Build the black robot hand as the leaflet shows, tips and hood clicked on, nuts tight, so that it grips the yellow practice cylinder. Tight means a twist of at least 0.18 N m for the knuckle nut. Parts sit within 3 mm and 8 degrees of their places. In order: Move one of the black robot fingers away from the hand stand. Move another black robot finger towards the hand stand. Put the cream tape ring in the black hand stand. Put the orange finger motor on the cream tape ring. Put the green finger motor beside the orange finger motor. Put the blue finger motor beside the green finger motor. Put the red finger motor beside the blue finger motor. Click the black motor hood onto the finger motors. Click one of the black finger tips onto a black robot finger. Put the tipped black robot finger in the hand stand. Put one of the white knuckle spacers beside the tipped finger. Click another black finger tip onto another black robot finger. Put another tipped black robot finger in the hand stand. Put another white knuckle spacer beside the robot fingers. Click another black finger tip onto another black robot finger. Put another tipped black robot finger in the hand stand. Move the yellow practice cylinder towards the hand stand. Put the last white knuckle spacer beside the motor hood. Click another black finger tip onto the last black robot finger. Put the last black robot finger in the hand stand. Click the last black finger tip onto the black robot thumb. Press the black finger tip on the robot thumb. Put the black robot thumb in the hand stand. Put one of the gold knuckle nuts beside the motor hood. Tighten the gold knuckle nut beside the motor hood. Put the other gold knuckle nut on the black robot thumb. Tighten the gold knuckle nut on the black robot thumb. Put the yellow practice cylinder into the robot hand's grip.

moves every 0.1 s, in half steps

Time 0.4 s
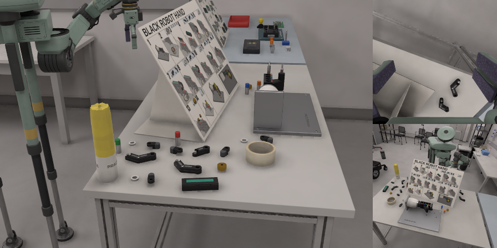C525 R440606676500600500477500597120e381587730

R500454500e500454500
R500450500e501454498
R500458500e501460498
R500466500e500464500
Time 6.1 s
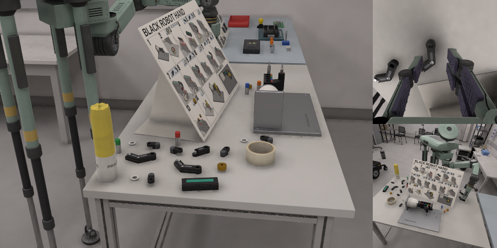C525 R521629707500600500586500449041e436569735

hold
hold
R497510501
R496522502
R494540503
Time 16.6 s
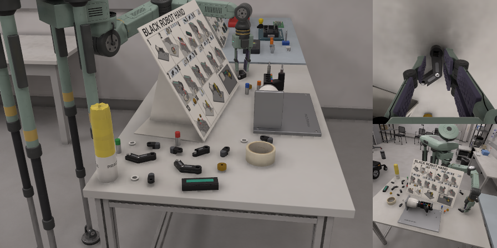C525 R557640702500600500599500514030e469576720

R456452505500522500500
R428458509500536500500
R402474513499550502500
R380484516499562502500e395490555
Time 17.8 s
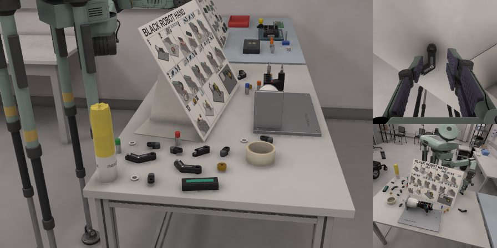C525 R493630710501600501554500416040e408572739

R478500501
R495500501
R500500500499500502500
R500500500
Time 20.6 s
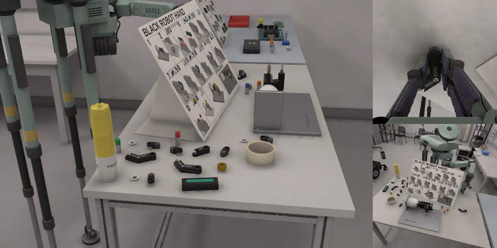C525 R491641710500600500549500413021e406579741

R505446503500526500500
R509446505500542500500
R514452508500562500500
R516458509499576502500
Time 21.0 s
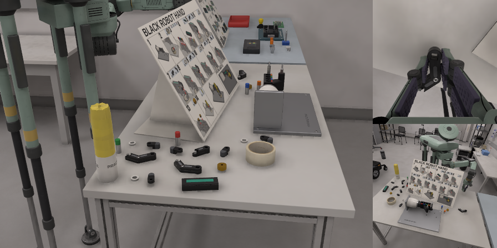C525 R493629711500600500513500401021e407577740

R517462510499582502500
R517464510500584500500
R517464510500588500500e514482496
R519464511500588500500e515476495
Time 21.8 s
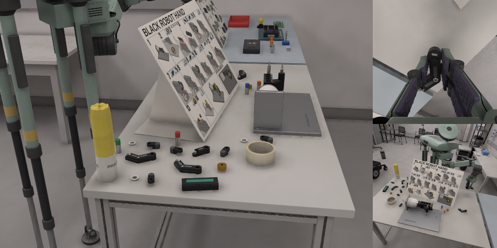C525 R501613716500600500408500462020e415572739

R516464512500588500500e516480493
R517464510500588500500e518492497
R517464510500588500500e521492496
R519464511500588500500e517478491
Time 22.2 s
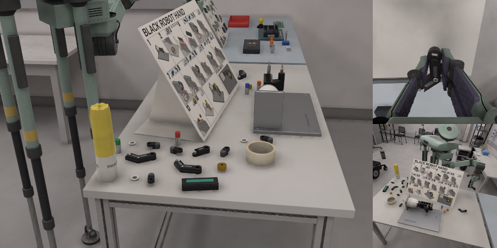C525 R504605718499600500403499526020e419569738

R517464510500588500500e520484493
R517462510500590500500e520486493
R519464511500588500500e519480490
R516464512500584500500e521486491
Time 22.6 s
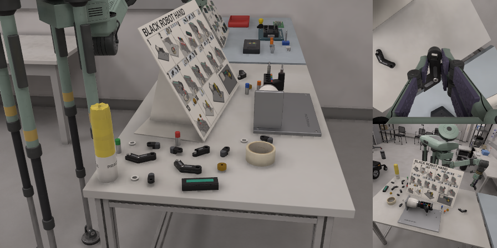C525 R508597721499600500440500580020e424565736

R516468509500576500500
R512474507500564500500
R509482505500546500500
R505488503501528498500
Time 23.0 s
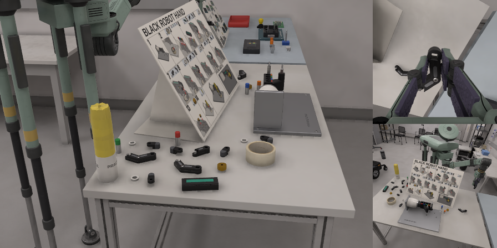C525 R511592722499600500478500598020e428565736

R503494502501514498500
hold
hold
hold
B497499501
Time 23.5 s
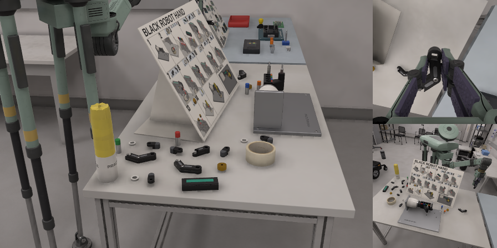C525 R511591722500600500482500598020e429565736

B493497503
B488494506
B484490508
B479487510
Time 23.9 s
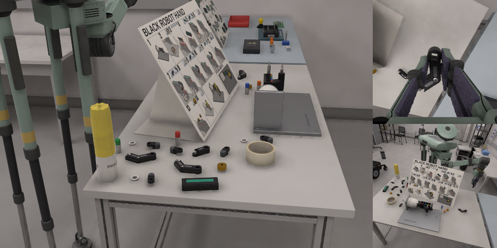C525 R506592719500600500480500598020e425565732

B474485513
B470483515
B467481517
B462479519
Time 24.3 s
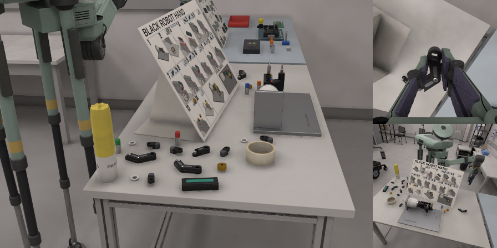C525 R495592712500600500475500597020e414565721

B458476521
B455474523
B452472524
B448469526
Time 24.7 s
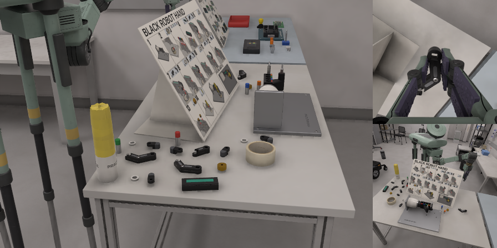C525 R479592699500600500468500595020e398565704

B446468527
B444467529
B442466529
B440464530
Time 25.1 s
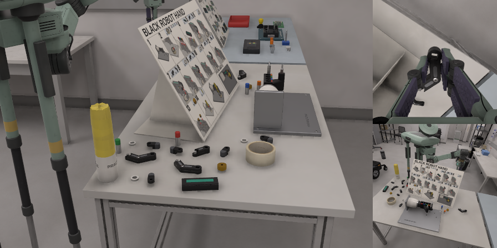C525 R460591682500600500460500592020e379566680

B439464531
B438463532
B436462532
B437462532
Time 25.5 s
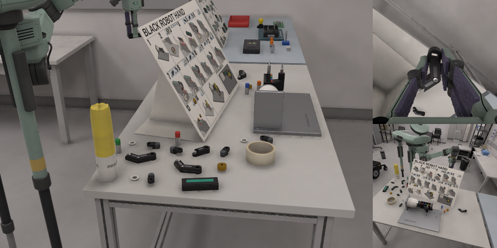C525 R443591664500600500452500588020e361566652

B437462532
B437463532
B437463532
B437463532
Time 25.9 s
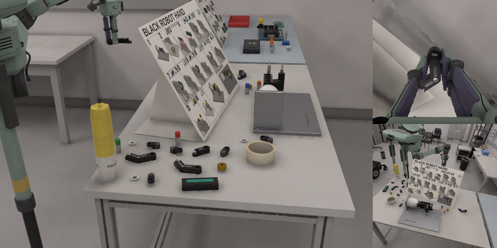C525 R424591639500600500443500582020e346566621

B440464530
B441465529
B443466529
B445467528
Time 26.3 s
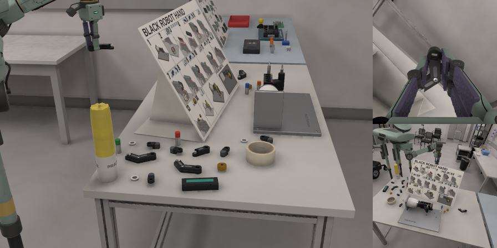C525 R411591616500600500436500577020e334566592

B448469527
B450471526
B453473524
B456475521
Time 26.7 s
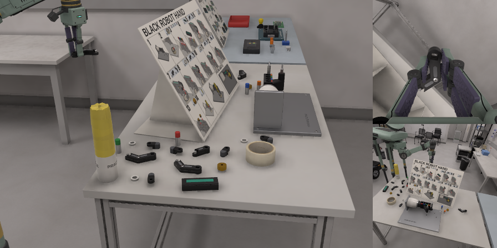C525 R401591597500600500430500572020e326566566

B460477519
B464479518
B469482516
B474485514
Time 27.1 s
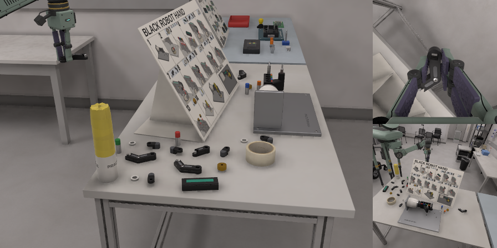C525 R396591583500600500427500568020e322565547

B478487511
B482490509
B486493507
B491495504
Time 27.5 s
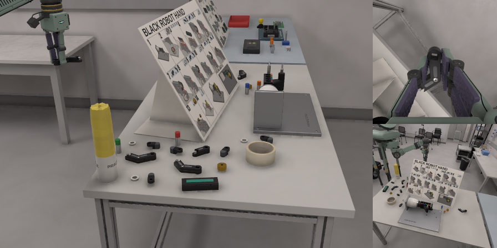C525 R393591577500600500425500566020e320565538

hold
hold
hold
hold
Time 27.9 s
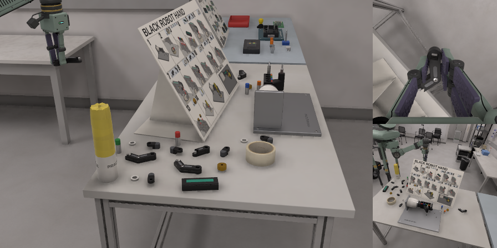C525 R393592576500600500425500566020e320565537

hold
hold
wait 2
B500499500
B499498501
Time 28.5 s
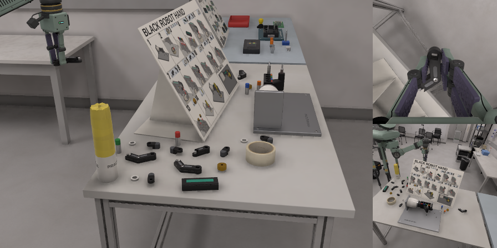C525 R393591576500600500425500566020e320565536

B499496502
B498494502
B498492503
B497491504
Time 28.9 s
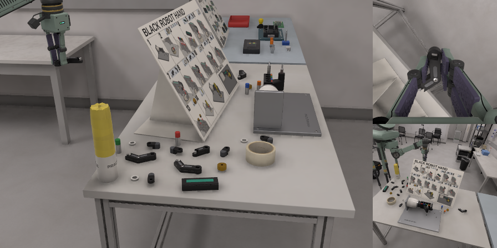C525 R394591575500600500425500566020e321565535

B497490504
B496489504
B496488505
B495486506
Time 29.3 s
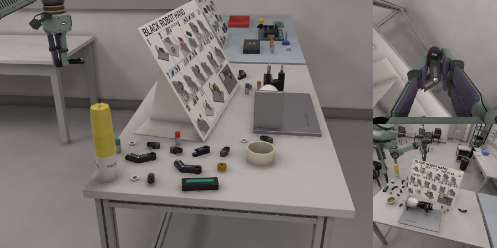C525 R396591573500600500424500565020e324565532

B495484507
B494482507
B494481507
B494480508
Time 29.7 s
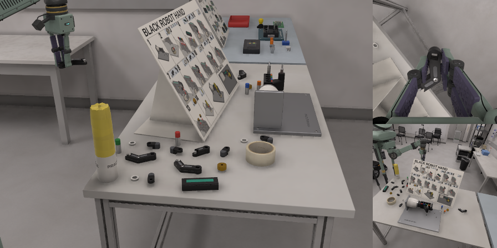C525 R400591569500600500422500563020e328566527

B493479509
B493478509
B493476509
B492474510
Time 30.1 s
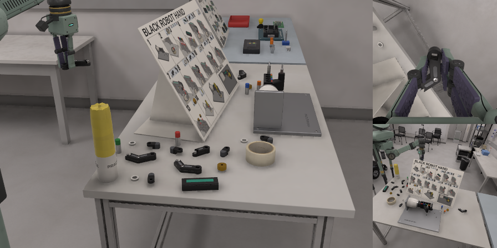C525 R404591565500600500420500561020e333565521

B491473511
B491472512
B491471512
B490470512
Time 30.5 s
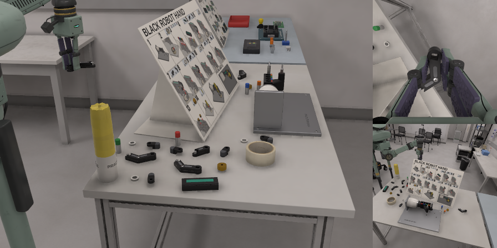C525 R408591560500600500419500558020e340565513

B490469512
B490468513
B490467514
B489465514
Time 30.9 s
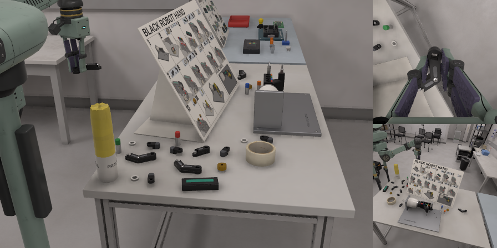C525 R415592554500600500416500554020e347565505

B488463514
B488464514
B488462516
B488461516
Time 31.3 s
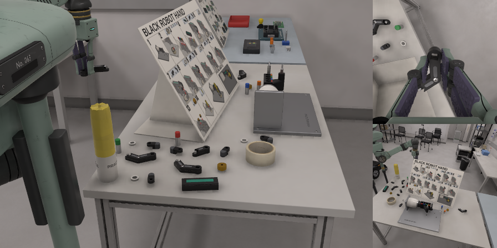C525 R422591548500600500414500551020e357565496

B488460516
B488460516
B487459517
B487458517
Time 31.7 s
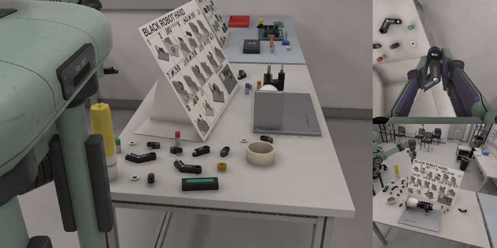C525 R430591542500600500412500547020e368565486

B487457517
B487457517
B486457518
B486455518
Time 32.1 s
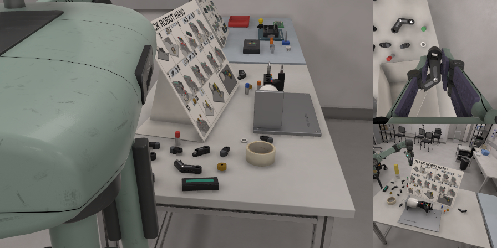C525 R440591535500600500409500541020e380566477

B486456517
B486454518
B486455519
B486454519
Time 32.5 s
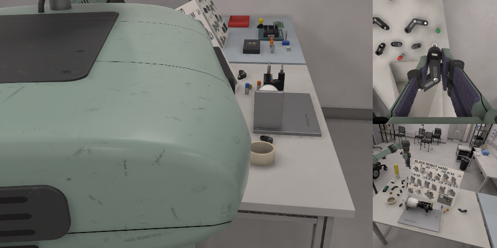C525 R450591529500600500407500536020e394565467

B486454518
B485454518
B485453519
B486453519
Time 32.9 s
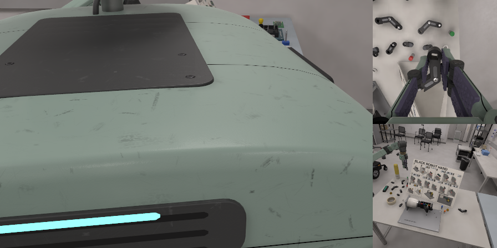C525 R460591524500600500405500532020e408566458

B486453519
B485453519
B485452519
B485452519
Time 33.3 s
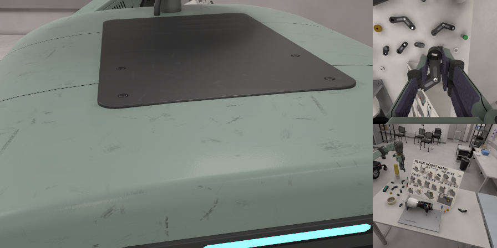C525 R472591518500600500403500525020e423566450

B485452519
B485452520
B486453519
B486454518
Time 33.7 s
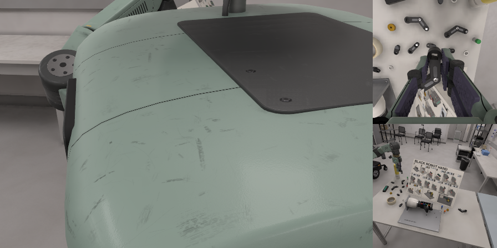C525 R484591513500600500402500520020e438565443

B486454519
B485453520
B485453519
B486454518
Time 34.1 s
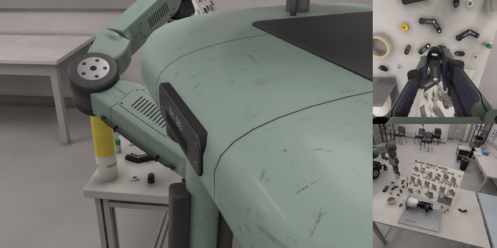C525 R495591509500600500401500514020e454566437

B486455518
B486455518
B486455518
B487457517
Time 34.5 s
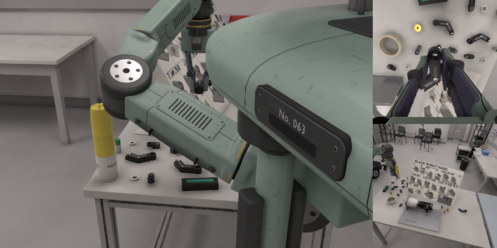C525 R506591506500600500400500509020e469565432

B487457517
B487458517
B486458517
B487459517
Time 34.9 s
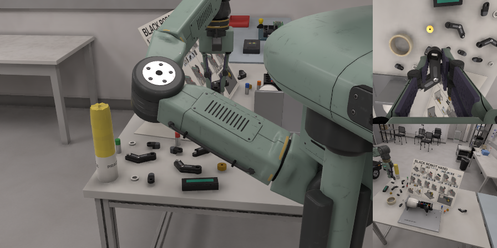C525 R517591504500600500400500504020e484566428

B487459517
B488460516
B488461515
B488462515
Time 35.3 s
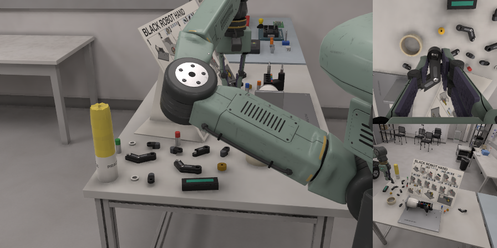C525 R526591503500600500400500499020e498566425

B488464515
B489464515
B489465514
B490467513
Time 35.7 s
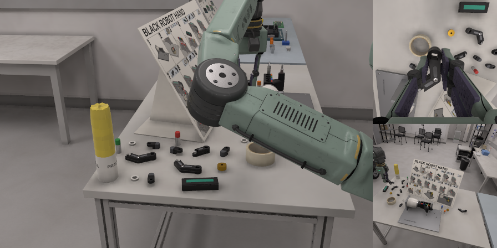C525 R535591502500600500400500495020e511565422

B490467513
B490469513
B490470512
B490471512
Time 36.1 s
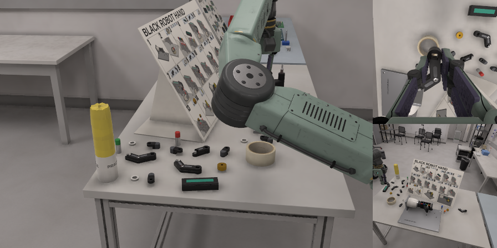C525 R544591501500600500400500491020e522565421

B491472511
B492472511
B492474510
B492476510
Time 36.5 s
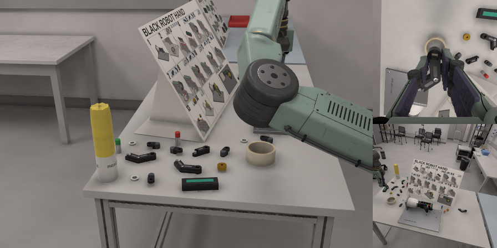C525 R551591501500600500401500488020e532565420

B493478509
B493479509
B494480508
B494481507
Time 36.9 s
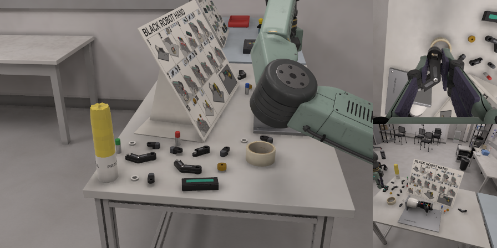C525 R557591501500600500401500485020e540565419

B494482507
B495484507
B496486506
B496487505
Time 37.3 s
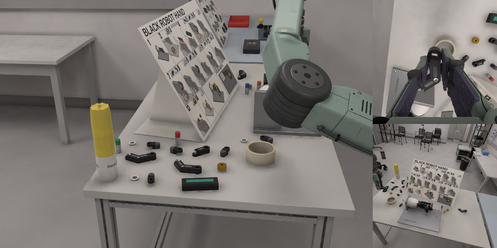C525 R561591501500600500401500483020e545565419

B496489504
B496490504
B497491504
B498492503
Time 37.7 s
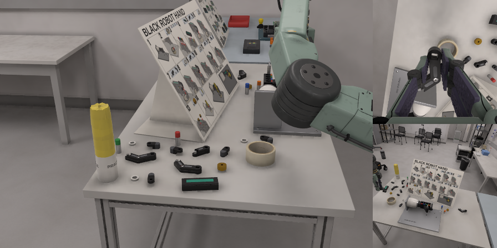C525 R563591501500600500402500482020e549565419

B498494502
B499496502
B499498501
hold
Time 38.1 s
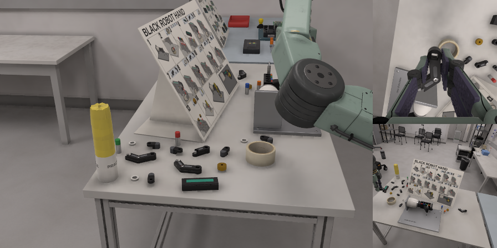C525 R564591501500600500402500481020e551565419

hold
hold
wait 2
B502497501
B504493503
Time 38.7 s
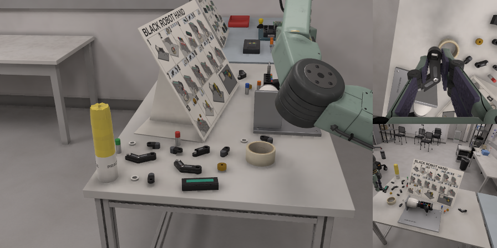C525 R564591501500600500402500481020e551565419

B507489506
B509486508
B512483509
B514479511
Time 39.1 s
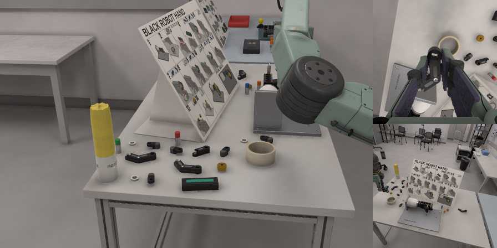C525 R564591505500600500402500479020e552565423

B516475513
B518472515
B520470516
B521467517
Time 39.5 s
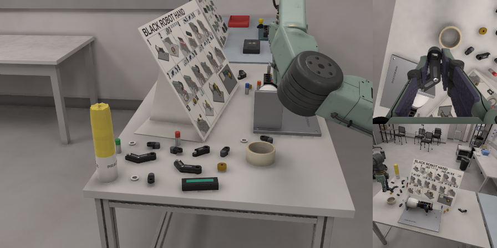C525 R562591514500600500403500475020e554565431

B524464519
B525462520
B526461521
B527459522
